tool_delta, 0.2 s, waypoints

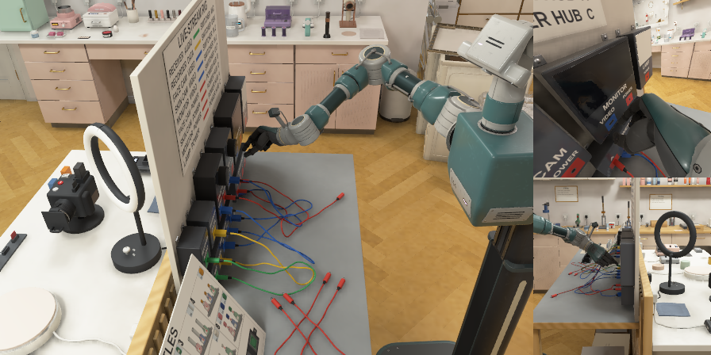R -89 794 1260, -75 64 -14, -20 -2 98, 7, tips 15 31 124, 15 63 126, 6 44 74, -10 40 66, -22 39 59. Base. Camera 972, -2 58 81, 100 3 0

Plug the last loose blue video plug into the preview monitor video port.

R465488484490489510496t500503500i500498500m500499500l501500500 B500500500
